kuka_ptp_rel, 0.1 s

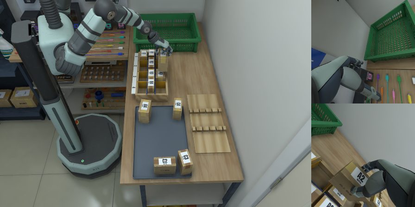R joints 140 -3 27 98 37 -9 20, 574 -114 225, -1 1 -100, 95 -33 -1, 54, tips 13 10 104, 20 79 107, 5 73 106, -8 36 47. L joints 161 -12 -49 133 -29 -2 1, 399 390 282, 1 0 -100, -88 -47 -1, 81, tips 13 10 103, 18 -89 104, 3 -89 105, -11 -90 102. Torso joints 743. Base. Camera 165 -1146 1098, 21 61 -77, 94 -33 0

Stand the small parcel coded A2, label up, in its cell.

R: PTP_REL {A1 -1.44, A2 -2.73, A3 1.00, A4 -3.39, A5 1.01, A6 -1.75, A7 1.17}
R: GRIP(39.0)
